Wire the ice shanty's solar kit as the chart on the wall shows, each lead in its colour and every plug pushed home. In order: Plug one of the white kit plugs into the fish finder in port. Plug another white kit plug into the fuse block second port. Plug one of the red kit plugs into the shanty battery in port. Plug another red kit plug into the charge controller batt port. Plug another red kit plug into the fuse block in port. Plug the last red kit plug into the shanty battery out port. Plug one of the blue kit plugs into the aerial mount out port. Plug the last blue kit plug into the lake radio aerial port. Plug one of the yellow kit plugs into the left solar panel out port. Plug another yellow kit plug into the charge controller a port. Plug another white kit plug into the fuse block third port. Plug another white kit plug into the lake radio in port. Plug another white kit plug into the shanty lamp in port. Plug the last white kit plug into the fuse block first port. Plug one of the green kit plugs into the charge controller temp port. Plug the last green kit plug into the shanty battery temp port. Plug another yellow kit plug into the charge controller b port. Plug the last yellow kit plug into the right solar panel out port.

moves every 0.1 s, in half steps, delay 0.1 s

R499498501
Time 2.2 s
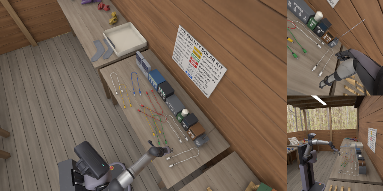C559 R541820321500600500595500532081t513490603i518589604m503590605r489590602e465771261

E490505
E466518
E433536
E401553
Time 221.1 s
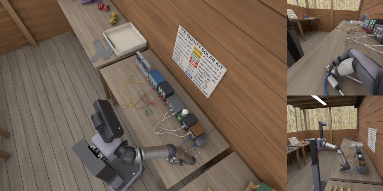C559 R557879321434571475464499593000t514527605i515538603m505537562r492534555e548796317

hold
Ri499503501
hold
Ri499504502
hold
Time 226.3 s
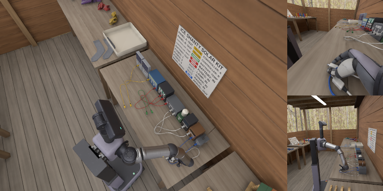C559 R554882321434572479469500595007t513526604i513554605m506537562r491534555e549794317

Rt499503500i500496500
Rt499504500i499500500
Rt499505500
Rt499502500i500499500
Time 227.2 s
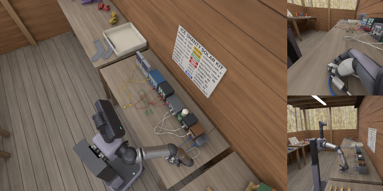C559 R554882321434572479469500595002t514529604i514551605m506537560r491534553e549794317

R479500500r500500498e502486496
R467500498m500500497r500500498
R458500498
R454498498m500500498r500500498
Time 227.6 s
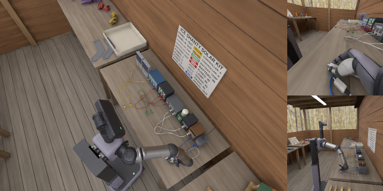C559 R552882321434572479469500595002t514529604i513550605m506537557r492534551e549792317

R458498498
R467498498m500500498r500501498
R480498498t501515494i503484494m500500498r500501498
Rt500510497i502489497
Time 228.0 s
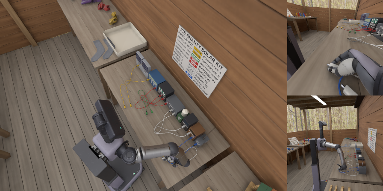C559 R546882321434572479469500595002t514529604i513550605m506537555r491534549e549788318

Rt499507498i501492498m500501499r500501499
hold
hold
R497500501t500504499i501496499
Rt501500500i501500500m500499500
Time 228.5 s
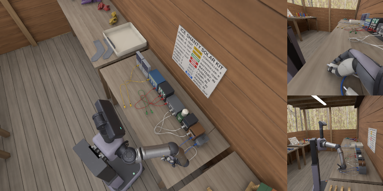C559 R545882320434572479469500595003t513528605i513551606m506538553r491536547e549788318

Rt500499500i500501500
Rt500497500i500503500
Rt500496500i499504500
Rt499495500i499505500m500500502r500499502
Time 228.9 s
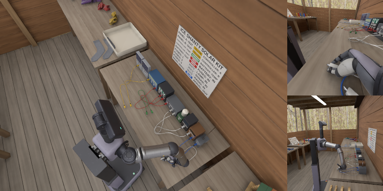C559 R545882320434572479469500595007t514526605i513553606m506537553r491536547e549788318

Rt499495500i499505500m500500504r500498505
Rr500498506
Rt498497500i499504500m499500506
Rr500500503
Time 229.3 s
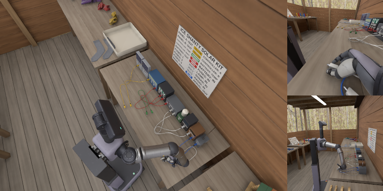C559 R545882320434572479469500595012t513522605i513557605m506537558r492534553e549788318

R501500503500498500500m500500504r500500502
R507500504500496500500m500500502
R511500506500494500500i499500500m500500502r500500501
R513500505t499501499i500499499
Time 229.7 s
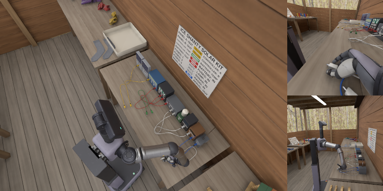C559 R546882321434572478468500595014t513521605i512558605m505536561r492534555e549788318

R512502504t500510498i501491498m500500499
Rt501519494i503482494m500500498r500500498
R504500502t502527490i504475490m500500497
Rt502519493i503482493m500500497r500500497
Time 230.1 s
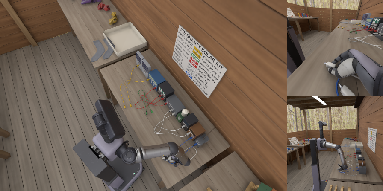C559 R547882321434572477467500594002t514529603i514551603m505536560r492534554e549790319

R498482504t501510497i501490497
R497452505498502504500t500506498i499494498m500500497r500500498
R493416512496508512500r500500498
R490384522492518523500m500500497r500500498e499416497
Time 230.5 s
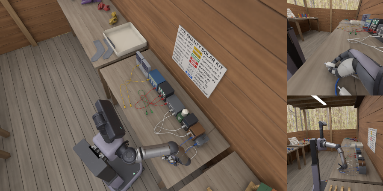C559 R548878322434571477467500594002t513529603i514551604m505536557r492534552e549787319

R484362539490526535500t501509498i501491498r500500498
R478350554489534546500t501512496i501488496m500500498r500501498
R469346570491538554500t502515495i502486495m500501498r500501498
R463348582492538557500t502517493i503483493r500501498e480416503
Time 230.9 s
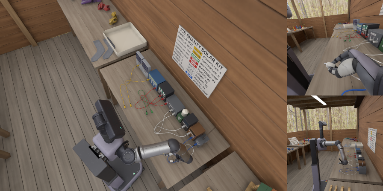C559 R545856328419556484481500598002t513529603i513551604m505536554r492534549e548773319

R459352594495538559500t502520492i503481492e477420501
R455358601499536556500t503522490i504479490r500501499e473422504
R450362605501536553500t503522490i501478489e468422505
R447366610503534549500t507521490i497479489e463422505
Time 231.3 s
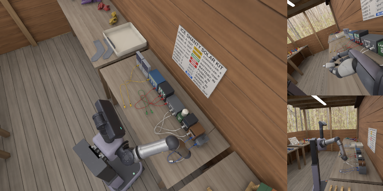C559 R538832344404529502502500600000t509531602i519550604m505537553r491536547e545760320

R444370615504532548500e459422505
R443374619506530544500t507524490i504477489
R442376621508528541500
R441378623510526537500
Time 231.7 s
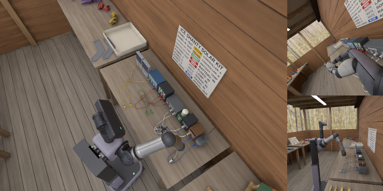C559 R530811363402503520520500598002t511530603i513550604m505537553r491536547e538747322

R440380624510524533500
R437382625509522530500
R436384627508520527500
R437384630509520525500
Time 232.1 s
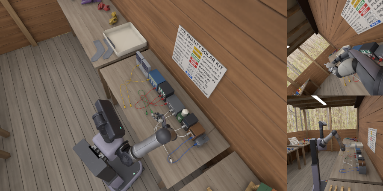C559 R521791383406484532532500595001t511530604i513550604m505537553r491536547e530737323

R437384630508518523500
R436382631509516521500
R437380630508514518500
R437378630507514517500
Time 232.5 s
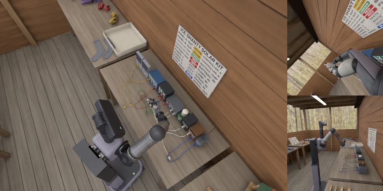C559 R511772404412471539541500591001t511530604i513550604m505537553r491536547e521730325

R440378624506512514500
R444382617505512512500
R450392600506510510500
R459404585505508507500
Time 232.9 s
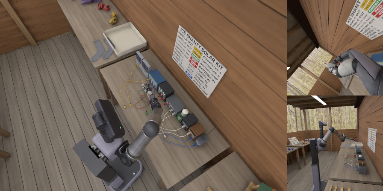C559 R502753424417463543546500589001t511530604i513550604m505537553r491536547e512725329

R467418569503506506500
R474428556
R478434545503504504500
R481436540t505521491i504479491
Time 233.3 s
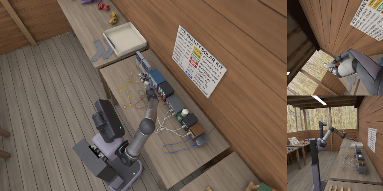C559 R497739436420459544548500587001t511530604i513550604m505537553r491536547e506724333

R482436533t504514495i502487495m500501499r500501499
R484436530501502503500t504510497i502490497
R487434525
R490432519t502511496
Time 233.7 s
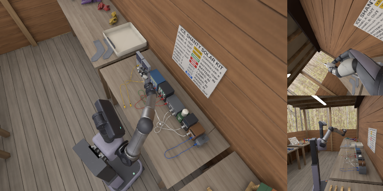C559 R495730440421458545549500587003t512529604i513551605m505538552r491537546e504723333

R493442512500502500500
R494460506
Re488496501
hold
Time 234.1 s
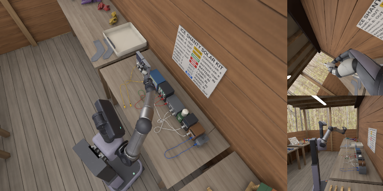C559 R494722442421458545550500587003t512529604i514551605m505538552r491537546e502722333

hold
hold
hold
hold
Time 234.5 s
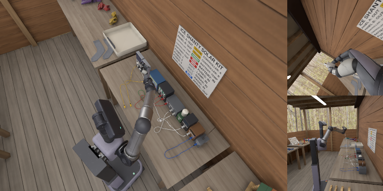C559 R494721443421458545550500587003t512529604i514551605m505538552r491537546e501722333

R488538489
R481578476500502500500
R479618459499504497500
R485640444499506497500t501510497i501489496r500500501e509506505
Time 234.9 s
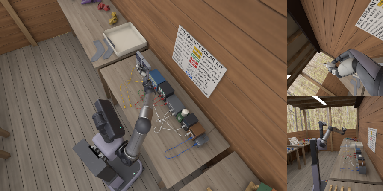C559 R492731440422458546551500586003t512529604i514551605m505538552r491537546e502722333

R497654430497508496500t501511496i502487495e514510508
R509658421497510494500t501514495i502485494e522514514
R521658416495514493500t502517493i503483492e531520519
R529656413496516491500t502520492i503480491e536528526
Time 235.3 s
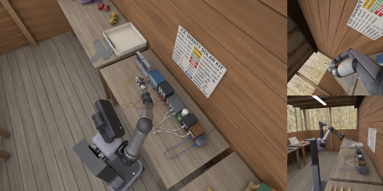C559 R493756428423461551555500583003t512529604i514550605m505538552r491537547e505724334

R538654413494520490500t503522490i504478490e539536533
R543652412492524489500t504525488i503477488e544546537
R549650413489528487500e548554542
R553650415487532486500i505476488e550564545
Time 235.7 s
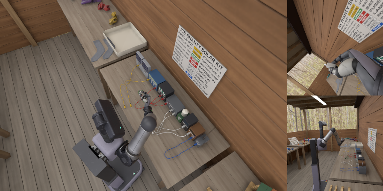C559 R499777416428467560564500577002t510530603i513550604m505538552r491537547e509728338

R557648415483536484500t505524489e552574546
R562648420480542482500e554584547
R565646421476548480500e554590543
R569646426472556480500e555598537
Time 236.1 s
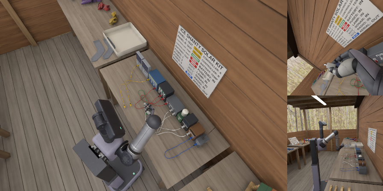C559 R509802404440478577579501562002t510530603i513550604m505538552r491537547e518739345

R573644432465564481500e551600528
R574642438459572483500e547598518
R576636448451580485500e541592508
R577630458447586489500e535580503
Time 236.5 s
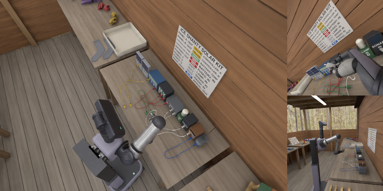C559 R522825393470500595595501530002t510530603i513550604m505538552r491537547e526755350

R575620470445590497500
R574610481444592504500t507524489
R572598493444594511500
R573588503447594519500
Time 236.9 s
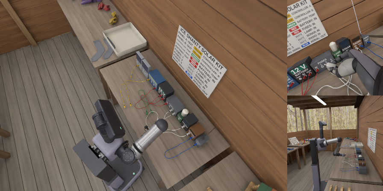C559 R536845389518529594598500481002t511530604i513550604m505538552r491537547e531767350

R574580515449594527500
R578574524453592532500
R584570534459590537500
R593566543466586538500
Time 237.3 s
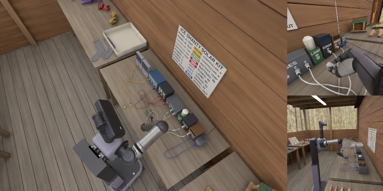C559 R550859391554556563576499435002t512530604i513550604m505538552r491537547e533773350

R600560550476562532500
R605552554487536520500
R600538551
R586524547
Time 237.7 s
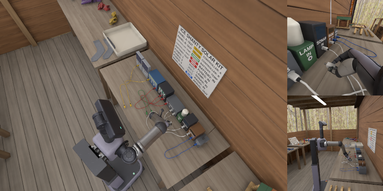C559 R567870398560572535551500414002t512530604i513550604m505538552r491537547e532785353

R560510532t503524488
hold
R512498507
Rt502518493i503482492
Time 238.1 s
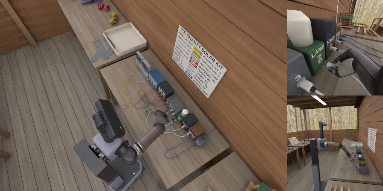C559 R576873403560572534550500413002t512530603i513550604m505538552r491537547e530792354

Rt502510497i502490496r500500499
Ri502490497
hold
Rt501511497
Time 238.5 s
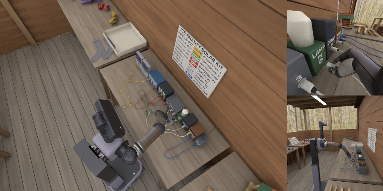C559 R577873403560572535550500413003t512529604i514550605m505538552r491537546e530793354

hold
hold
R499496502499508502500
R501494503498516504500
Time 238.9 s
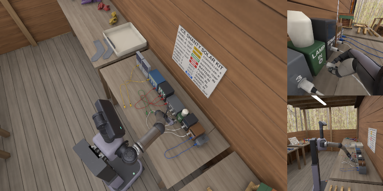C559 R577873403560572535550500413003t511529604i514551605m505538552r491537546e530793354

R502494505498522504500
R502494505498522504500
R505496507498516504500
R510496507
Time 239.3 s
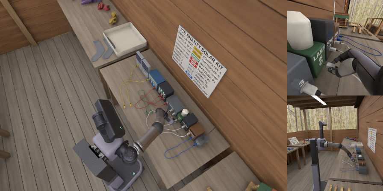C559 R578872403562574526539500408003t511529604i514551605m505538552r491537546e526796356

R512498507
R512498507
R510498507
R510496507
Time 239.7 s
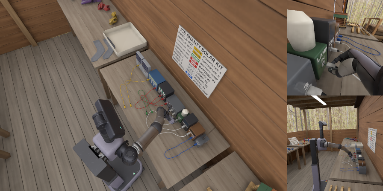C559 R580872405562574525538500407003t511529604i514551605m505538552r491537546e525799357

R509498509
R510498510
R512498511t503513495i502486494r500500501
R516498513t503516494i502483493
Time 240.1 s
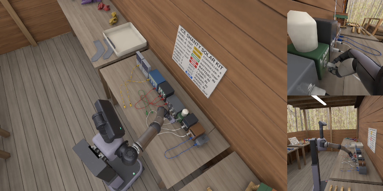C559 R581872405562575525538500407003t511529604i514551605m505538552r491537546e523801358

R516498513t504518493i503481492
R516498513t505519492i504478490
R517498511t506521490i505475488
Rt507522490i505474487
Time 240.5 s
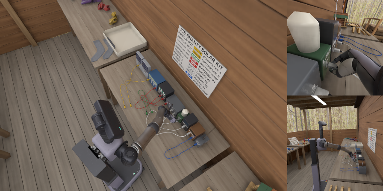C559 R582872406562575525537500407001t509532603i514552605m505538552r491537547e520804359

R511500508
R510498507
hold
hold
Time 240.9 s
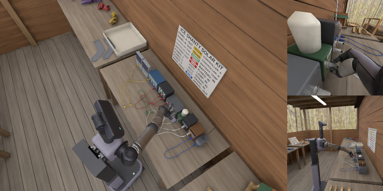C559 R583872407562575525537500407000t508532603i513552605m505538552r491537547e519805359

hold
R504498505
R500498500
R497498496
R496498495t507516494i504480492
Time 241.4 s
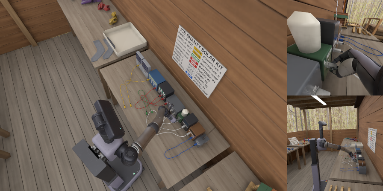C559 R583872406562575525538500407001t509532603i513552605m505538552r491537547e521803359

Rt502506498i501493498
Rt499500500i500501500
Rt499499499i500502500
Rt499498500i500503500
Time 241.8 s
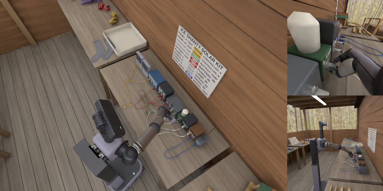C559 R582872406562574525538500407004t509530603i513553605m505538552r491537547e523802358

Rt500498500i500503500
Rt500498500
Ri500499500
Rt501496500i500499500m500499503r500499503
Rt503496501i499500500m500498506r500499504
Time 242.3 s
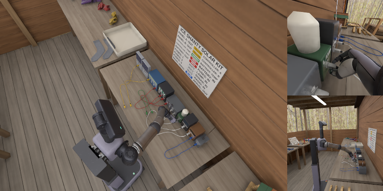C559 R582872406562574525538500407007t509527603i513556605m505538552r491537547e523802358

Rt503496501i500501500m500499507r500499504
Ri500501500m500500504r500499504
R496494498t501497500i500502500m500501503r500499504
R486474492t501497500i500502500m500500502r500499503
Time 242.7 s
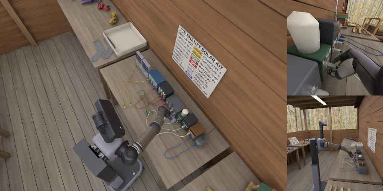C559 R582872406562574525538500407011t512523604i513556605m505537559r492535552e523801358

R473452479500502500500r500499502
R465440447501512498500m500500502
R463444412501522498500
R469460376500534500500m500500502
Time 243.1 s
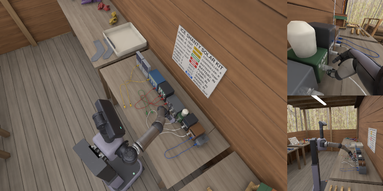C559 R579865401563574524535500406015t512520604i513558605m506537561r492534555e531789354

R478478352500542500500
R484490337500550500500
R486496331498556499500
R486498329499562497500
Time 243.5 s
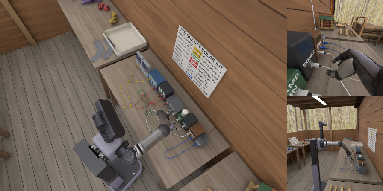C559 R576862382566574512517500402015t512520604i513558605m506537562r492534555e538782345

R487500330499564497500
R487500330498566499500
R487500330498566499500
R487500330498564499500
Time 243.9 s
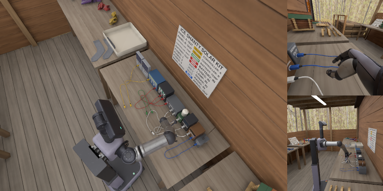C559 R574862351567573487480501402015t512520604i513558605m506537562r492534555e547778328

R487500330498564499500
R486500331498560499500
R487500334498558499500
R487500343498550499500
